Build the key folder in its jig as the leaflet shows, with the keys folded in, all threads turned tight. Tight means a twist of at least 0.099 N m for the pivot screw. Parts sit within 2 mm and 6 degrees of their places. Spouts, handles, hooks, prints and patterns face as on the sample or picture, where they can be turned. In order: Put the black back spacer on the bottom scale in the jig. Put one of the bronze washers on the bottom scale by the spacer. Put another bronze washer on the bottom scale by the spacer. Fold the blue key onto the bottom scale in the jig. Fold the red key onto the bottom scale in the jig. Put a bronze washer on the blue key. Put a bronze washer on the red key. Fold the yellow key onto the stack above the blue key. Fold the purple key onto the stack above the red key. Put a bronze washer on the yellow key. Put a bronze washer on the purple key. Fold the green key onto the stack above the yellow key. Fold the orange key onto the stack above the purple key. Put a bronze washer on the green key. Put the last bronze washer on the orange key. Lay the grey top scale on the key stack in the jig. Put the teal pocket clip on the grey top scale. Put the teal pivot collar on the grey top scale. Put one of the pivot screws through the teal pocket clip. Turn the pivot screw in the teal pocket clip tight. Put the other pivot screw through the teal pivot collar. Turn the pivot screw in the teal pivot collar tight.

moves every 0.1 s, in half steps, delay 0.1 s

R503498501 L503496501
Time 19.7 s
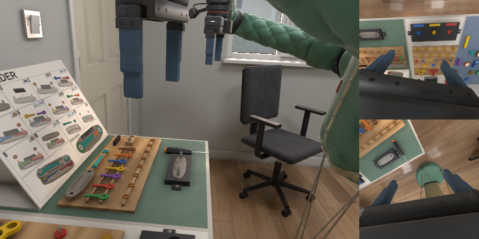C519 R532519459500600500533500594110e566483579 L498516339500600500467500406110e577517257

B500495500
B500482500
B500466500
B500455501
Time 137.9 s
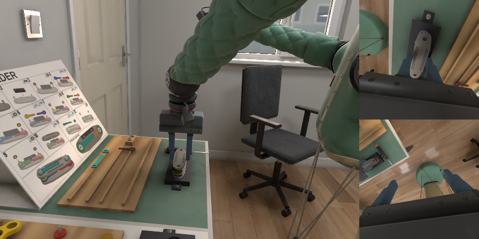C519 R540520482500600500533500594110e574483602 L509581414500600500400500507033e554463313

L503504501
L503504501
L503504501
hold
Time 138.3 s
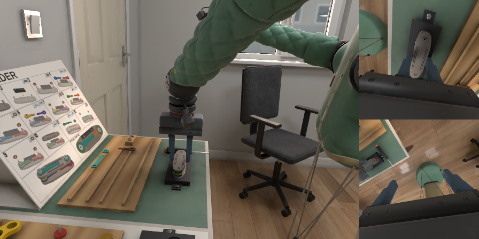C519 R540520482500600500533500594110e574483602 L509583414500600500400500507033e553463314

hold
L503498501498500501510
L503498501498500501508
hold
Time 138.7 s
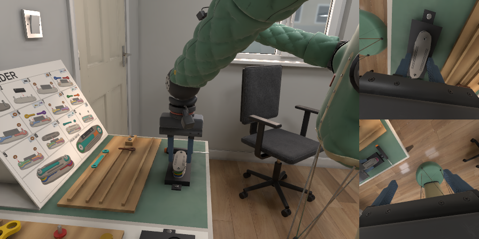C519 R540519482500600500533500594110e574482602 L509583414500600500400500507043e553463314

hold
hold
L503488501
L503480501
L496476500
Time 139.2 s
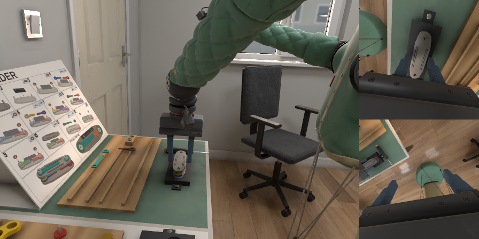C519 R540520482500600500533500594110e574483602 L509582414500600500400500507041e554462314

L481478499
L452482496
L423484491500500500482
L406488489
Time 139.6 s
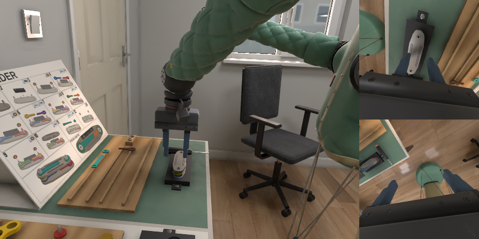C519 R540519482500600500533500594110e574483602 L501578413500600500400500507041e552462315

L397492489
L395494490
L397496489
L397498489
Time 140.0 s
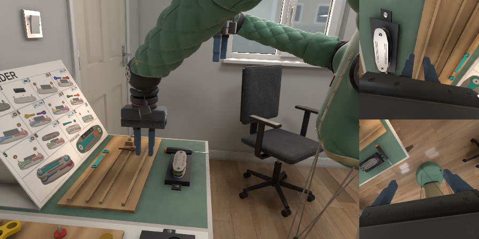C519 R540520482500600500533500594110e574482602 L479577410501600500400501507023e546462322

L397502489
L404504490
L414506491
L440510493
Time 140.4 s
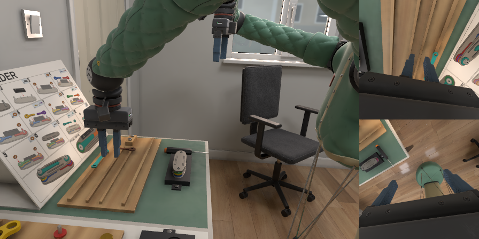C519 R540520482500600500533500594110e574482602 L457579408501600500400501507023e538465330

L471512497
L493506499
hold
L503496501
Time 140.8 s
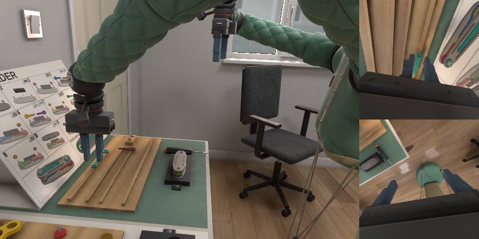C519 R540520482500600500533500594110e574482602 L451581407500600500400500507023e535466331

hold
hold
hold
L503502501
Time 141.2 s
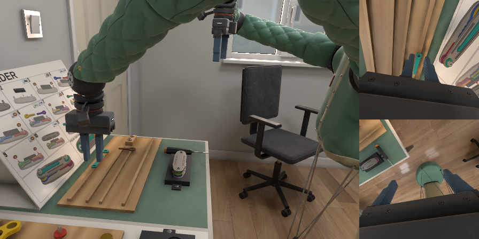C519 R540520482500600500533500594110e574482602 L451581407500600500400500507023e535467332

L504508503
L504514503
L503516501
L503514501
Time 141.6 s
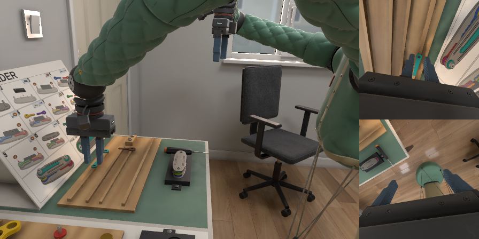C519 R540520482500600500533500594110e574482602 L451585407500600500400500507023e534468332

L503506501
L503500501
L503498501
L503498501500500500477
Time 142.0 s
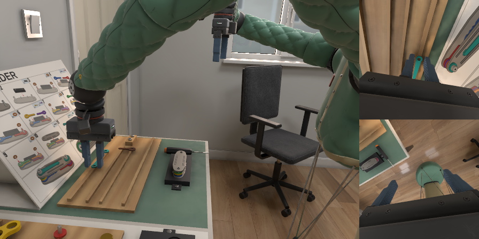C519 R540520482500600500533500594110e574482602 L451586407500600500400500507023e534468332

hold
hold
hold
hold
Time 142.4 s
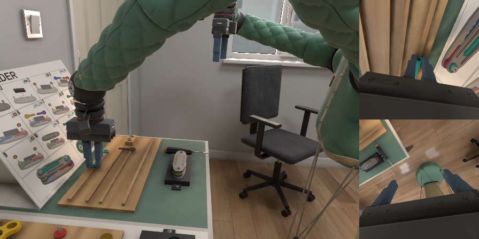C519 R540520482500600500533500594110e574482602 L451586407500600500400500507015e534468333

hold
L503490501
L503482501
L509472500
L520466499
L541464496
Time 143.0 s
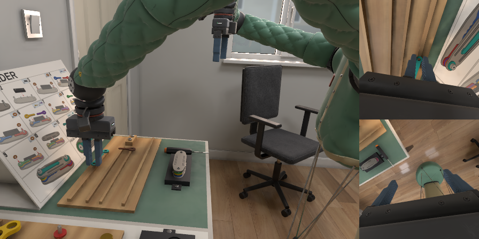C519 R540520482500600500533500594110e574482602 L452583407500600500400500507015e536467331

L571468494
L595474491
L607482489
L610490489
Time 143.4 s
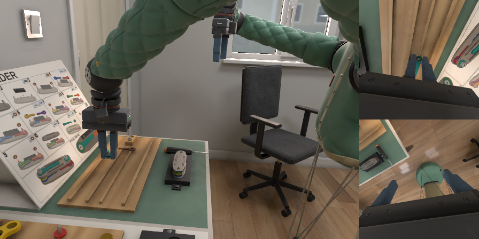C519 R540519482500600500533500594110e574482602 L467577406499600500400499507015e546464320

L610496489
L608500490
L610502489
L604504491
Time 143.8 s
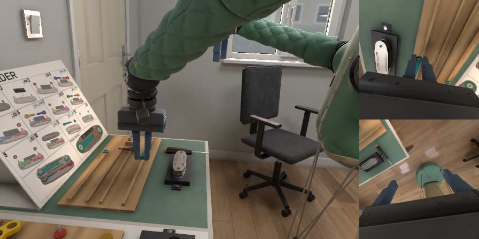C519 R540520482500600500533500594110e574483602 L490577403499600500400499507015e557467309

L597506492
L573508493
L543510495
L518506500
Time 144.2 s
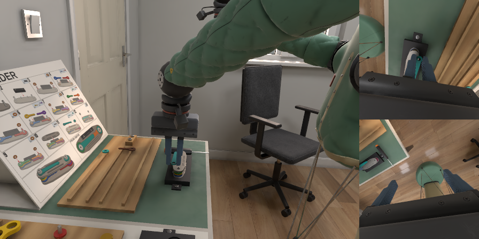C519 R540519482500600500533500594110e574483602 L507579402500600500400500507015e564471302

L507502501
L503498501
hold
hold
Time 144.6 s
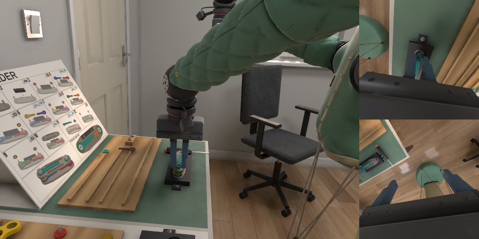C519 R540520482500600500533500594110e574483602 L508580401500600500400500507015e564471301

hold
L503498501
L501500502
L501502502
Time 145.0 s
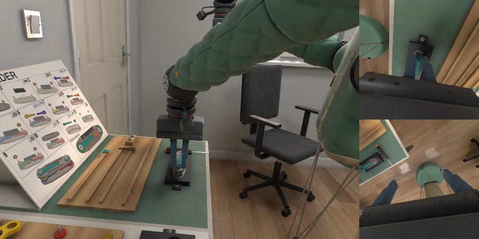C519 R540519482500600500533500594110e574483602 L508581401500600500400500507015e563471302

L503502501
L504504500
L504504500
L503500501
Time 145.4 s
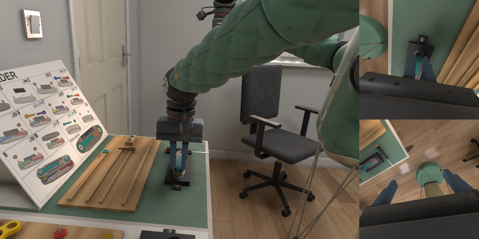C519 R540520482500600500533500594110e574483602 L508582402500600500400500507015e563471302

hold
hold
L503498501500500500510
L503498501500500500508
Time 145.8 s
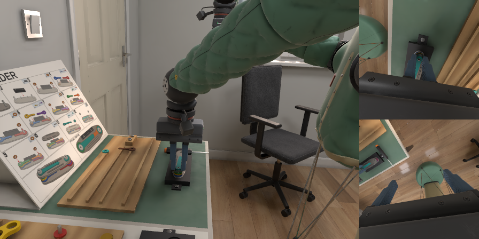C519 R540520482500600500533500594110e574483602 L508582402500600500400500507015e563471302

hold
hold
L503496501
L503490501
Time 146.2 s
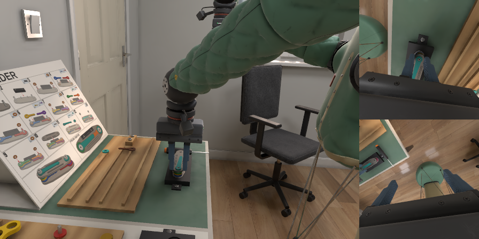C519 R540520482500600500533500594110e574483602 L508582402500600500400500507023e563471302

L503486501
L496482505
L485482510
L461482521
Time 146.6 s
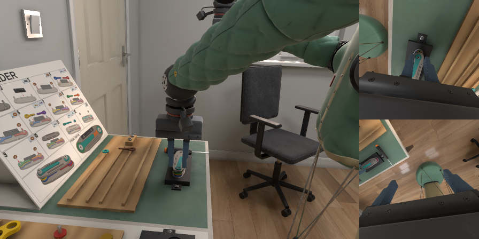C519 R540519482500600500533500594110e574483602 L506579403500600500400500507023e562470303

L438484533500500500504
L421488544
L414492548
L413494548
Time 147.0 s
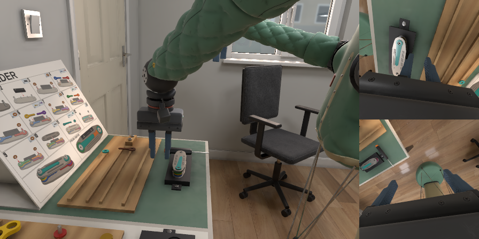C519 R540520482500600500533500594110e574483602 L490578411501600500400501507027e551463317

L414494548
L413496546501502502500
L412498547
L413500546
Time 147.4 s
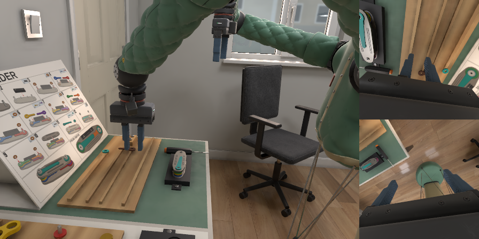C519 R540519482500600500533500594110e574482602 L471578420501600500400501508027e538461332

L416502547
L425506542
L438508533
L461508521
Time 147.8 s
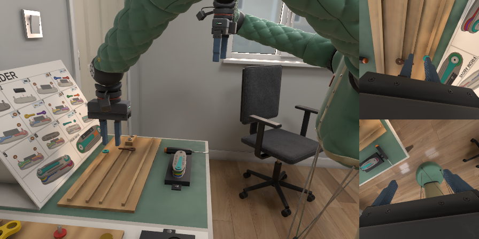C519 R540520482500600500533500594110e574482601 L455579429501600500400501508027e529463345

L484508508
L499504503
hold
hold
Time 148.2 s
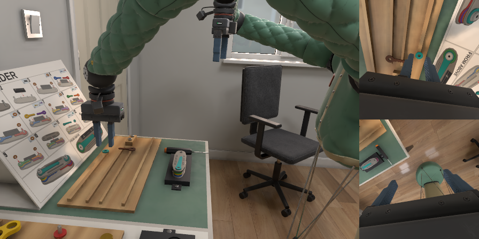C519 R540519482500600500533500594110e574482601 L452581430500600500400500508027e527464347

hold
L501502502
L503510501
L503514501
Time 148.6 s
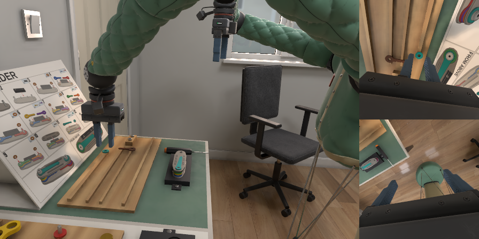C519 R540520482500600500533500594110e574482602 L452583431500600500400500508027e526464347

L503516501
L503512501
L503506501
L503500501
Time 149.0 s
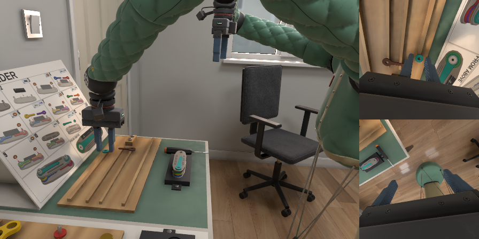C519 R540520482500600500533500594110e574482601 L452586430500600500400500508027e525466348

L502498499
L502498499500500500473
hold
hold
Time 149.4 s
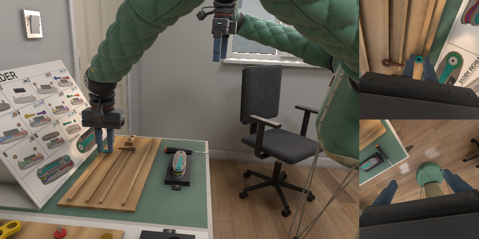C519 R540519482500600500533500594110e574482601 L452586430500600500400500508019e525466348

hold
L503494501
L503488501
L505478502
L514470501
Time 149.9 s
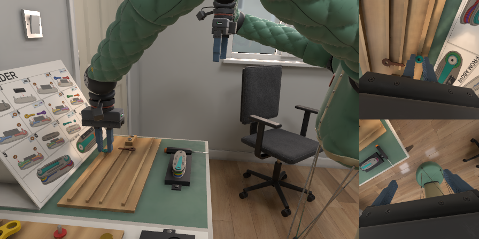C519 R540520482500600500533500594110e574482601 L452585430500600500400500508019e526465347

L529464498
L556464495
L585470494
L605478492
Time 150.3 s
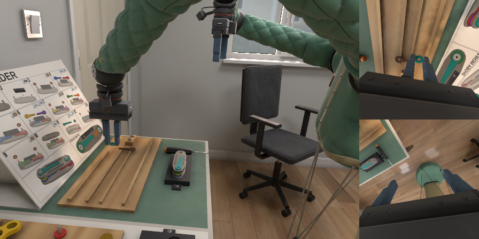C519 R540520482500600500533500594110e574482601 L463578429500600500400500508019e532461341

L608486490
L610494489
L611498491
L611500491
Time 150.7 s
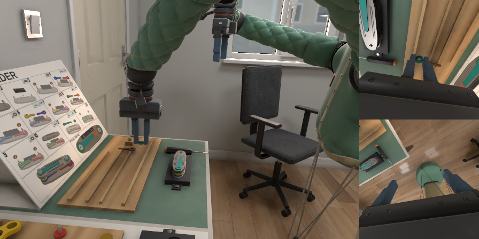C519 R540519482500600500533500594110e574482602 L486577427500600500400500508019e540457332

L607502493e521490480
L602506491e518492483
L587506493e511498487
L559510496e502506495
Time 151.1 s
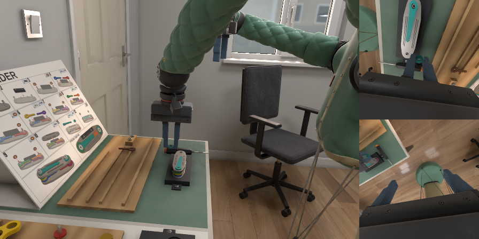C519 R540519482500600500533500594110e574482602 L506579425500600500400500508019e546455326

L529510498e491506505
L510506502e487508509
hold
hold
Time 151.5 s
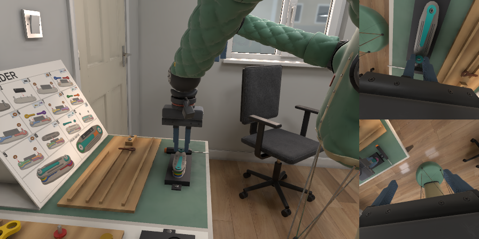C519 R540520482500600500533500594110e574483602 L509581425501600500400501508019e546456326

hold
hold
hold
L501498502
L501500502
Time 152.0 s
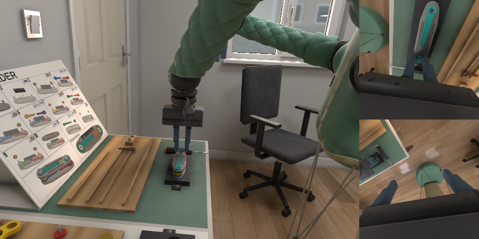C519 R540519482500600500533500594110e574482602 L510580425500600500400500508019e546456326

L501502502
L503504501
L503504501
L503502501
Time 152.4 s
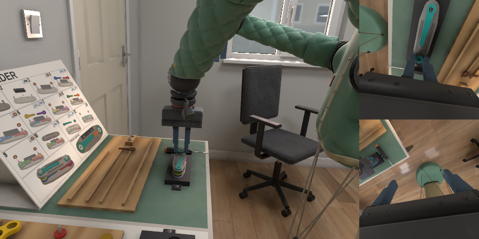C519 R540520482500600500533500594110e574482602 L509582425500600500400500508019e545456327

hold
hold
hold
hold
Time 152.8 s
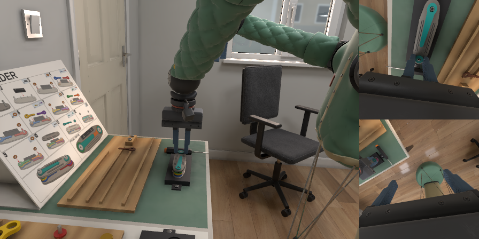C519 R540520482500600500533500594110e574482602 L509582425500600500400500508019e545456327

hold
L503500501
hold
hold
L503496501
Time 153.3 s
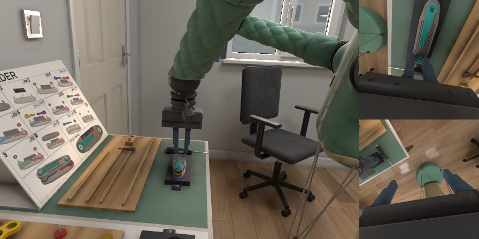C519 R540519482500600500533500594110e574482602 L509582425500600500400500508019e545456327

hold
hold
L503498501
L503498501500500500510
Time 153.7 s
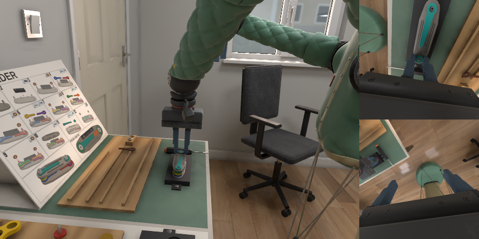C519 R540520482500600500533500594110e574482602 L509582425500600500400500508019e545456327

L503498501500500500508
hold
hold
L503496501
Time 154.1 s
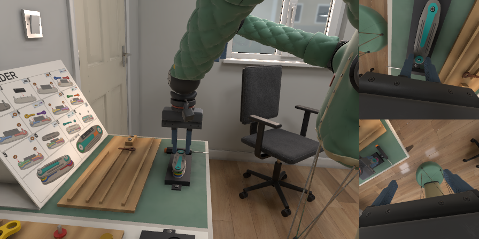C519 R540519482500600500533500594110e574482602 L509582425500600500400500508027e545456327

L503490501
L499486503499494503500
L487480509499484503500
L468478521500464500493
